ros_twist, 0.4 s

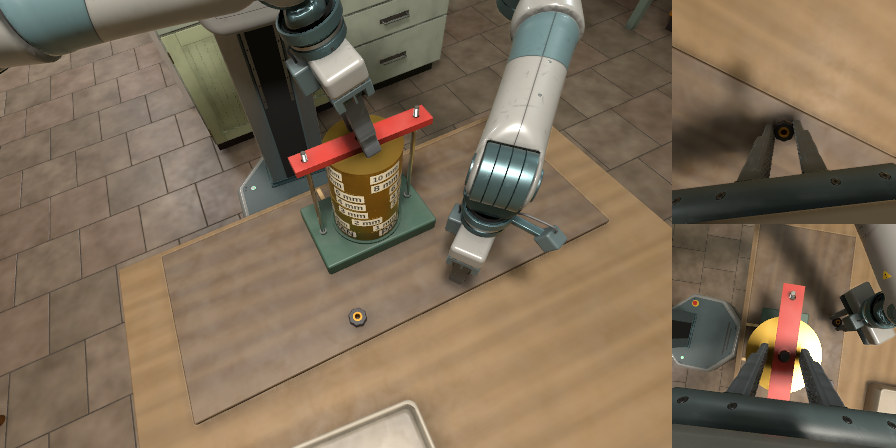R 572 64 259, -1 26 -97, 100 8 1, 50. L 737 181 30, 0 0 -100, 64 -76 0, 30. Base. Camera 944 -65 644, -53 9 -84, 33 94 -10

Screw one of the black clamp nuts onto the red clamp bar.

right_twist: {linear: {x: 0.003, y: 0.000, z: 0.038}, angular: {x: -0.01, y: 0.00, z: 0.01}}
right_gripper: {position: 0.050}
left_twist: {linear: {x: -0.007, y: 0.000, z: 0.039}, angular: {x: 0.00, y: 0.01, z: 0.04}}
left_gripper: {position: 0.000}
cmd_vel: {linear: {x: 0.000, y: 0.000}, angular: {z: 0.000}}
